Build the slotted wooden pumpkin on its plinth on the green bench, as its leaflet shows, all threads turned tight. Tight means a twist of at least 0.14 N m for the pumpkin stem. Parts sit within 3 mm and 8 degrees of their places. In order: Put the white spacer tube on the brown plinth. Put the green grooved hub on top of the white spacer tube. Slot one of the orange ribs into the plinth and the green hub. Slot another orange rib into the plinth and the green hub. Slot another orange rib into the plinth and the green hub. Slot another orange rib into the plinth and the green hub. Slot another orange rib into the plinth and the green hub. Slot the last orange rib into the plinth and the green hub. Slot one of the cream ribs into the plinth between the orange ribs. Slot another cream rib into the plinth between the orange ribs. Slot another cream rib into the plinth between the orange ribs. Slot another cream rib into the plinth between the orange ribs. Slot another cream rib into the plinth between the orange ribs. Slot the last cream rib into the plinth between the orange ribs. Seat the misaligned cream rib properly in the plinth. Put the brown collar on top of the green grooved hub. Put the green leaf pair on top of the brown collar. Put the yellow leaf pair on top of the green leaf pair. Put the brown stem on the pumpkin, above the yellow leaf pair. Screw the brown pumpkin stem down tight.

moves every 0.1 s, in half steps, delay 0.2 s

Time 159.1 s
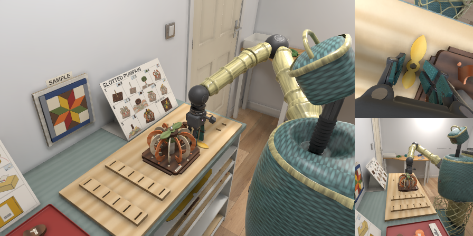C534 R524696498499600500441499419051e620606564

R499470498
R499468498e505492497
R500480500
hold
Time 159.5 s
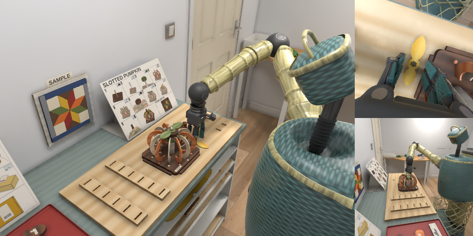C534 R524691498500600501441500419052e620604563

hold
hold
R498508501500500500497
R498516501500500500493
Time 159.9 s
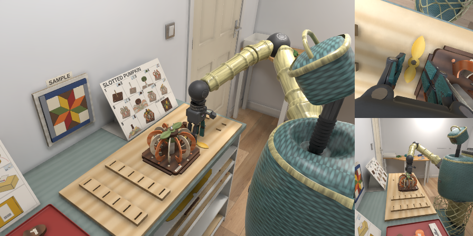C534 R524690498500600501441501419052e621604563

R499522498
R499526498501500502497
R500526500
R502520499
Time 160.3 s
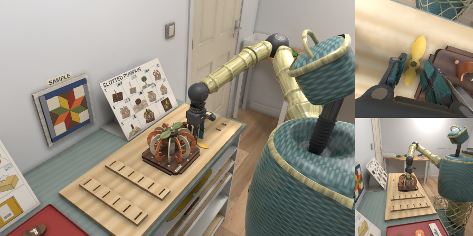C534 R524694498500600501441501419043e620605563

R502516499500500500460
R502516499502500499460
R505516504503500498466
hold
